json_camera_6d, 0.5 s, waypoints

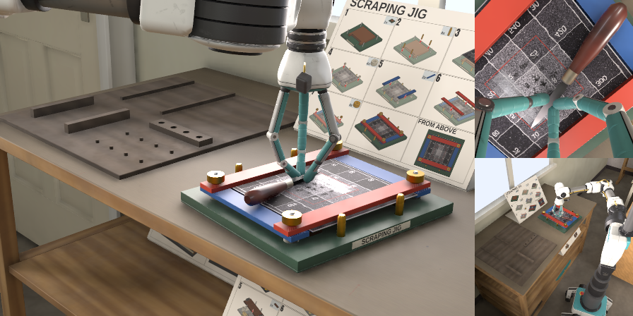R 100 26 1210, -2 94 33, -81 -21 55, 5, tips 0 -13 199, 2 4 198, -8 4 198. Base. Camera 508, 0 -93 -36
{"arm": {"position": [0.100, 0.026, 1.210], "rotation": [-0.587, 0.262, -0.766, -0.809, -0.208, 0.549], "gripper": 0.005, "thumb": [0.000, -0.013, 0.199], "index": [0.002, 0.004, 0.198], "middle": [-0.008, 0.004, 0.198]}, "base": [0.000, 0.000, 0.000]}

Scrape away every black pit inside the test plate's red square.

{"arm": {"position": [0.127, 0.041, 1.180], "rotation": [-0.828, 0.170, -0.534, -0.560, -0.297, 0.774], "gripper": 0.000, "thumb": [0.000, -0.006, 0.198], "index": [-0.003, -0.001, 0.196], "middle": [-0.002, 0.002, 0.197]}, "base": [0.000, 0.000, 0.001]}
